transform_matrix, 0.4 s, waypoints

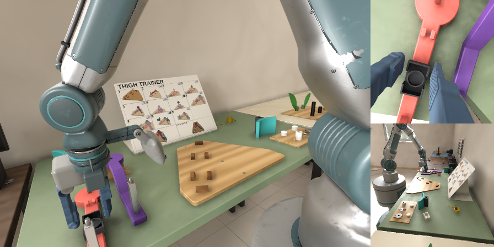R 259 404 32, 20 5 -98, 23 -97 0, 46. Base. Camera -128 305 321, 93 -24 -29, -27 -96 -7
matrix: 0.952 0.234 0.199 0.259 0.230 -0.972 0.046 0.404 0.204 0.002 -0.979 0.032; gripper: 0.046
base: 0.000 0.000 0.000

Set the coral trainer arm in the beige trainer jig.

matrix: 0.951 0.234 0.200 0.258 0.229 -0.972 0.048 0.406 0.206 0.000 -0.979 0.019
